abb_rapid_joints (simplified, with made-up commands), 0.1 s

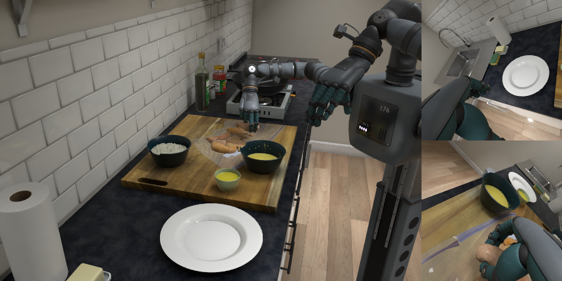R joints 92 116 -92 95 126 -83 -81, 235 -450 88, 1 1 -100, 53 85 1, 29, tips 16 23 124, 23 66 125, 6 69 125, -10 41 58, -21 40 52. L joints 137 35 -85 107 -79 97 -107, 377 70 348, 0 0 -100, -100 0 0, 96, tips 15 12 123, 21 -106 124, 4 -106 125, -13 -107 122, -28 -104 102. Torso joints 748. Camera 982 644 655, -41 -80 -43, -89 46 -1
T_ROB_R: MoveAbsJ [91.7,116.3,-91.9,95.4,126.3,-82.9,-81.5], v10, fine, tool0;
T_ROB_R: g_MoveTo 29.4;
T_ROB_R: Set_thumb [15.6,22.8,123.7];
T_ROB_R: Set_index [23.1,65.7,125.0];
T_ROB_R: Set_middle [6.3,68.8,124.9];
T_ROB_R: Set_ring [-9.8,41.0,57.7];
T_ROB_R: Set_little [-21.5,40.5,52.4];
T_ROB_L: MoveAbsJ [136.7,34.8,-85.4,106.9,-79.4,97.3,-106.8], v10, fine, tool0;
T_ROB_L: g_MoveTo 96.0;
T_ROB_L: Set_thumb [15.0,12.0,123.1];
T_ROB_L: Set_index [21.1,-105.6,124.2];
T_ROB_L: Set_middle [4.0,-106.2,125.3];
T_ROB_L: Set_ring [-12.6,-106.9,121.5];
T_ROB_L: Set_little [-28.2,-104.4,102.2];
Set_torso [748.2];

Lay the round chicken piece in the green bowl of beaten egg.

T_ROB_R: MoveAbsJ [91.6,116.0,-88.1,95.0,126.5,-86.0,-79.2], v200, fine, tool0;
T_ROB_R: g_MoveTo 14.8;
T_ROB_R: Set_thumb [15.6,30.5,122.7];
T_ROB_R: Set_index [22.9,62.1,124.3];
T_ROB_R: Set_middle [6.1,63.6,123.2];
T_ROB_R: Set_ring [-9.8,41.5,56.9];
T_ROB_R: Set_little [-21.3,40.9,51.6];
